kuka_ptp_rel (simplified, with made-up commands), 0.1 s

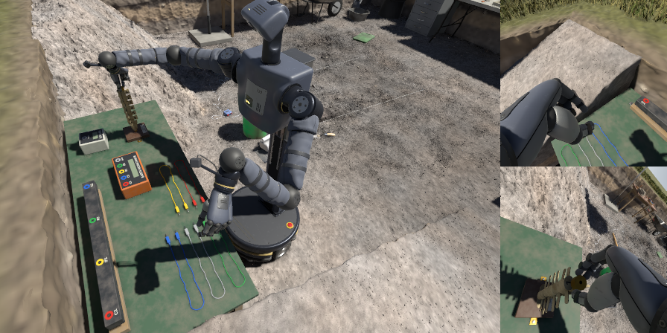R joints 64 70 -53 67 41 -111 105, 455 -682 1057, 0 0 -100, -51 -86 0, 24, tips 16 27 124, 26 65 126, 8 67 125, -10 43 56, -22 41 51. L joints 41 27 -8 110 9 -108 77, 607 331 1128, 44 -26 -86, -46 -89 3, 8, tips 15 -30 124, 16 -63 125, 6 -44 74, -10 -40 66, -21 -39 60. Torso joints 761. Base. Camera 783 726 1831, -46 -51 -72, -77 64 4

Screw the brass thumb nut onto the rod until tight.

R: GRIP(30.0)
R: SET_thumb({thumb_x -0.3, thumb_y -1.3, thumb_z 0.0})
R: SET_index({index_x -0.3, index_y 1.3, index_z 0.0})
R: SET_ring({ring_x 0.0, ring_y -0.6, ring_z 2.1})
R: SET_little({little_x -0.2, little_y -0.5, little_z 1.5})
L: GRIP(8.1)
